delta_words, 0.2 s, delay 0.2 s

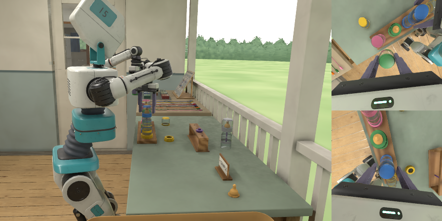R -105 340 1539, 0 100 0, 95 0 -32, 74. L -188 252 1723, 0 100 0, -31 0 -95, 57. Base. Camera 493, 0 21 98, 100 -2 0

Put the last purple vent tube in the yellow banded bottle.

R right 4 up 42 near 3 close 40 L right 6 up 5 near 6 close 10 B500500500
